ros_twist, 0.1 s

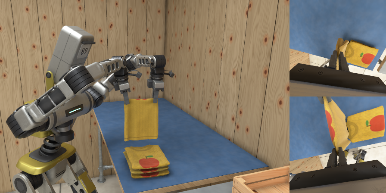R 273 200 291, 4 29 -96, 62 -76 -21, 7. L 387 293 289, -13 16 -98, 61 -76 -21, 8. Base. Camera 834 -800 611, -41 88 -25, 91 42 1

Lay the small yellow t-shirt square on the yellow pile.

right_twist: {linear: {x: -0.004, y: 0.006, z: -0.006}, angular: {x: 0.00, y: 0.00, z: 0.00}}
right_gripper: {position: 0.007}
left_twist: {linear: {x: -0.010, y: 0.001, z: -0.006}, angular: {x: 0.00, y: 0.00, z: 0.00}}
left_gripper: {position: 0.008}
cmd_vel: {linear: {x: 0.000, y: 0.000}, angular: {z: 0.00}}
